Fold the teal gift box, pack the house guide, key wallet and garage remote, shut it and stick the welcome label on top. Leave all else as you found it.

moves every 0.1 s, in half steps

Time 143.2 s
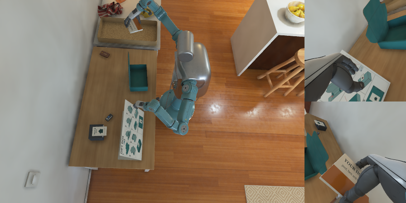C566 R484771543495600507408498462096t515488623i522606624m504604625e538776582 L502830384500600500591500459035t515478624i521428625m505428625e577820340

B485487468
B489491477
B493494485
hold
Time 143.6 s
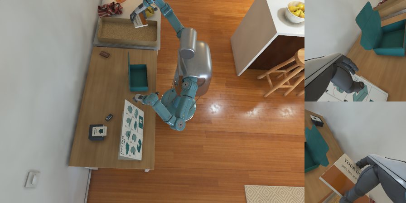C566 R493770555496600507405498468096t515488623i522606624m504604625e552776593 L501830396500600500588500453035t515478624i521428625m505428625e572820348

hold
hold
hold
hold
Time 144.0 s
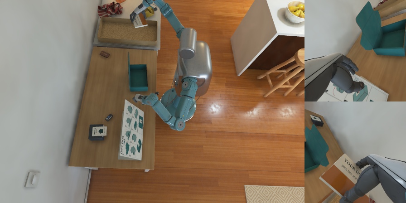C566 R493771555496600508405499468096t515488623i522606624m504604625e551776593 L501830395500600500588500453035t515478624i521428625m505428625e572820348

hold
hold
R503520481
R508544462500502500500
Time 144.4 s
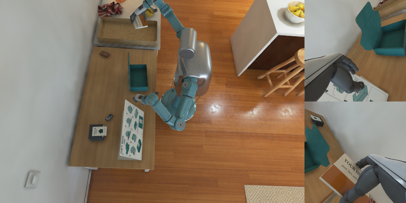C566 R493774552496600508405499468096t515488623i522606624m504604625e551777593 L501830395500600500588500453035t515478624i521428625m505428625e572820348

R513572439500504500500
R514590421500506500500
R517600412500506500500t501528504i499488503
R519600412500506498500
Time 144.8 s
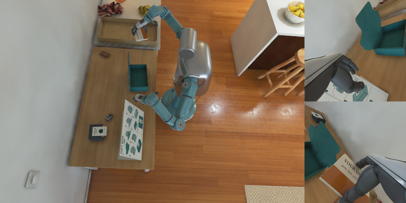C566 R497793536496600509404499472096t515488623i521606624m504604625e549784594 L501830395500600500588500453035t515478624i521428625m505428625e572820348

R519600412498506498500e473526482
R518598408498506500500e465524473
R520596408500506500500e457520460
R520596408500506500500
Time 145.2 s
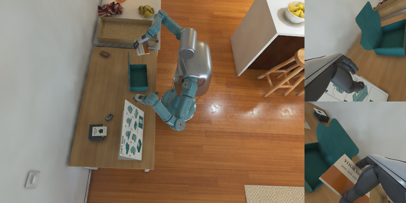C566 R501814516497600509403499477096t515488623i521605624m504603626e542790587 L501830395500600500588500453035t515478624i521428625m505428625e572820348

R518596408500506500500
R512596409498506498500
R497596412498508498500
R481596414500512500500
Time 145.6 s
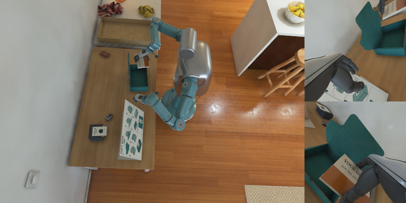C566 R502835497498600508402499482096t515488623i521605624m504603626e530798572 L501830395500600500588500453035t515478624i521428625m505428625e572820348

R471598413500514502500
R467594418500512502500e472544411
R472576434500510500500e483534428
R479554453498508500500e490526449
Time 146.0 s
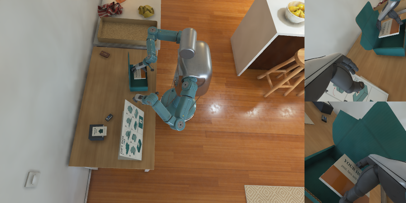C566 R496854481499600509400499491096t515488623i521605624m504603626e524807554 L501830395500600500588500453035t515478624i521428625m505428625e572819348

R488528476
hold
hold
hold
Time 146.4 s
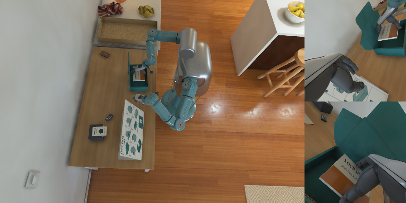C566 R495856479498600508400499492096t515488623i521605624m504603626e523809550 L501830395500600500588500453035t515478624i521428625m505428625e572820348

hold
hold
R498498500
hold
R498498498i500490503
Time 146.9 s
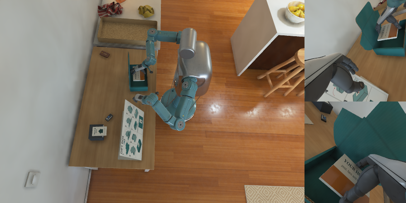C566 R495856479498600508400499492096t515488623i521605624m504603626e523809551 L501830395500600500588500453035t515478624i521428625m505428625e572820348

hold
hold
hold
R500530500
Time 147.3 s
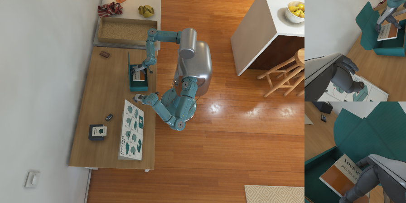C566 R494856479498600508400499492096t515488623i521605624m504604626e523809550 L501830395500600500588500453035t515478624i521428625m505428625e572820348

R500562500
R500582500
R500584500
R500574500e507534495
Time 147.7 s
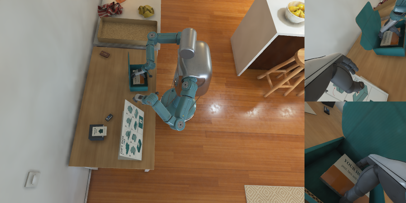C566 R494874479499600509400499492096t515488623i521605624m504604626e525818550 L501830395500600500588500453035t515478624i521428625m505428625e572820348

R500556500
R500538500
R502526500t501522504i500493502m500491501
R500512500t500507502i500498501m500497500
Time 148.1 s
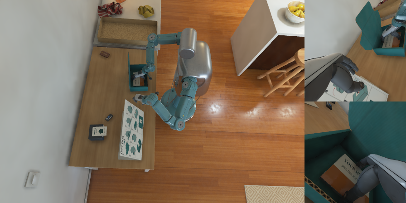C566 R494881479498600508400499492096t515488623i521606624m504604626e526822549 L501830395500600500588500453035t515478624i521428625m505428625e572820348

Rt500499500i500501500m500501500
Rt500499500m500501500
Rt500499500i500502499m500502500
Rt500499500i500503499m500503499
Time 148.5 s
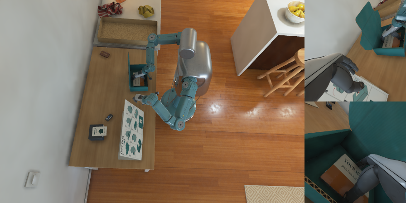C566 R494881479498600508400499492096t515485622i521606624m504606626e526823549 L501830395500600500588500453035t515478624i521428625m505428625e572820348

Rt500496498i500509496m500506497
Rt500494497i500508495m500506497
Rt500497498i500504497
Ri500500499
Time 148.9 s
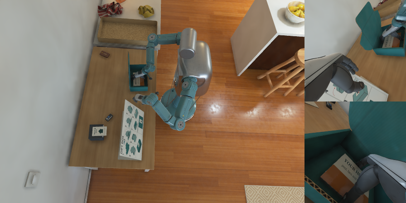C566 R494881479498600508400499492096t515480619i521611622m503612622e526822549 L501830395500600500588500453035t515478624i521428625m505428625e572820348

hold
hold
Rt500501500i500503498
Rm501500500
Ri500504498
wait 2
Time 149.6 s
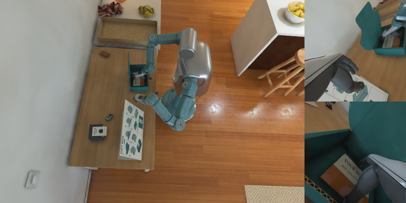C566 R494881479498600508400499492096t515482620i521608623m504612622e526822549 L501830395500600500588500453035t515478624i521428625m505428625e572820348

R500484500 L479484519t500506500i500495500m500495500
R500460500 L451466540t500511500i500489500m500489500
R498422500e490456503 L425446564t500516500i500485500m500485500
R501388506t500503502i500496502m500496502e489436508 L409432579t500517500i500483500m500483500
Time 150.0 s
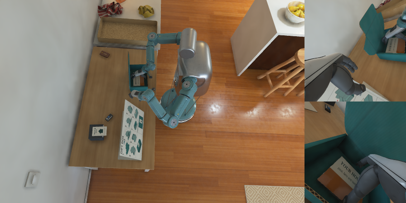C566 R494873479498600508400499492096t515482620i521608623m504612622e525818550 L492824403500600501588500453056t515489624i521417625m504417626e556821356

R509380529502492500500t500509504i500490502m500491503e496432537 L398430586t500517500i500483500m500483500
R519392560502482502500t500513504i500488502m500487503e509440571 L392436585t500512500i500487500m500485499
R528412593504474501500t500513502i500494500m500488501e529450609 L387444584t500509500
R532424615504468501500t500508501i500497500m500495500e553456634 L387450580i500497500m500496500
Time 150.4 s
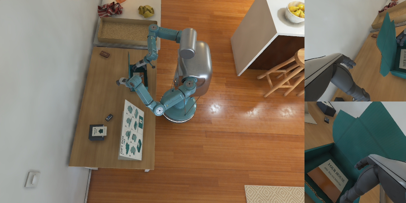C566 R498849490496599509402498481088t515495624i521596626m504599626e527805564 L469810421501600500588499453093t515507624i521399625m504398625e532809378

R525426624504466501500t500502500m500496500e572462639 L405462565
R513422623504466501500t500501500m500499500e589464632 L429474549
R500418619504466499500t500505501i500497500m500498500 L459488524
R493416614504468501500t500501500i501500500 Lt500501500
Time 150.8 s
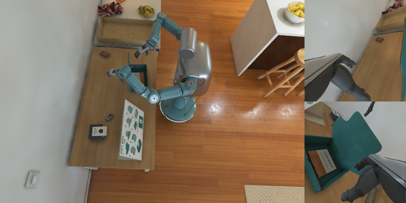C566 R501833516492599511410497457082t515499625i521594626m504596625e545797592 L453803432501600500588499453096t515508624i521398625m504397626e524798394

R491430597502474502500
R491448570502482500500
R494472537502490500500i500501500
R498490512
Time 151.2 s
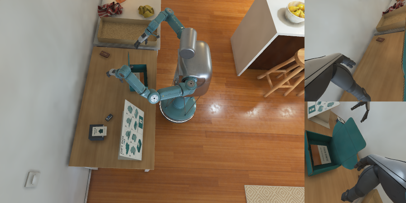C566 R499821532489599511417497444082t515498624i521595626m504596625e557795602 L453803432500600500588500453096t515509624i521398625m504397626e524799394

L500500500
hold
hold
B505493503
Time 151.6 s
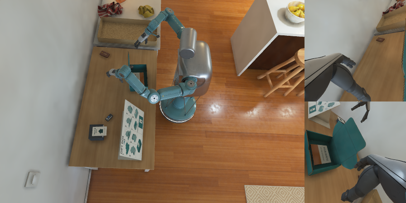C566 R499821532489599511417497444082t515498624i521595626m504596625e557795602 L453803432500600500588501453096t515509624i521398625m504397626e524799394

B513482507
B522471511
B528462514
R498502502 B532456516
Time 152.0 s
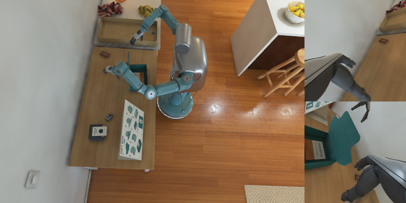C566 R487821541489599511419497441082t515498624i521595626m504596625e545795611 L445804440500600500590501456096t515509624i521398625m504397626e519799403

B534454516
B532457515
B527463514
B520472511
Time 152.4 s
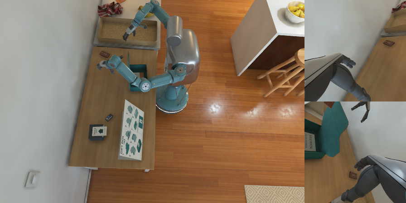C566 R471821554489599510422497437082t515498624i521595626m504596625e525795627 L433804450500600500592500461096t515509624i521398625m504397626e508799417

B511484506
hold
hold
hold
